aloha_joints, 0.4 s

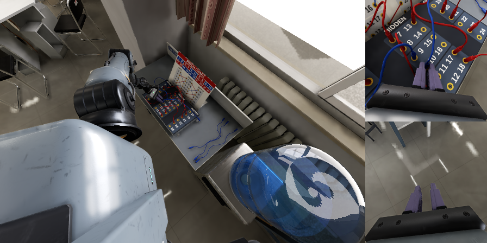R joints -2 4 -116 73 -36 -48 145, -278 33 820, -51 5 -86, -2 100 7, 24. L joints 3 70 -106 52 55 31 -100, 155 605 869, 51 -39 -76, -61 -79 0, 10. Torso joints 636. Base. Head 74 69. Camera 175 54 1743, 10 35 -93, 96 -27 0
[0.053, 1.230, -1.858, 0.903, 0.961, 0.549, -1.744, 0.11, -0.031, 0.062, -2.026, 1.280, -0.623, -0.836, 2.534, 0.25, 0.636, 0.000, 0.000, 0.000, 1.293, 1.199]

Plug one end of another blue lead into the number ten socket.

[0.052, 1.228, -1.857, 0.900, 0.961, 0.550, -1.743, 0.25, -0.031, 0.061, -2.026, 1.277, -0.622, -0.835, 2.533, 0.25, 0.637, 0.000, 0.000, 0.000, 1.293, 1.199]
